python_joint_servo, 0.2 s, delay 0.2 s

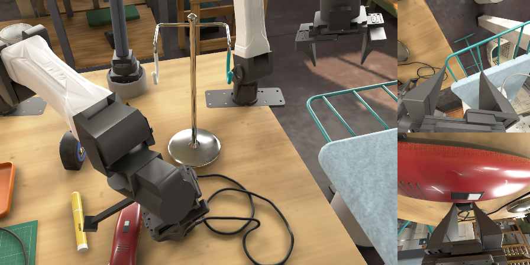R joints 44 65 31 68 64 -56, 427 117 734, -12 49 -86, -97 -24 0, 34. L joints -24 -18 97 86 94 -46, 226 423 941, 22 17 -96, 33 91 24, 75. Camera 737 144 1288, -70 4 -71, 6 100 0
right.servo_j([0.774, 1.129, 0.539, 1.185, 1.120, -0.975])
right.gripper.move(0.034)
left.servo_j([-0.426, -0.317, 1.694, 1.493, 1.640, -0.797])
left.gripper.move(0.075)

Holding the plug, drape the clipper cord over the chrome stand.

right.servo_j([0.774, 1.070, 0.584, 1.187, 1.119, -0.971])
right.gripper.move(0.031)
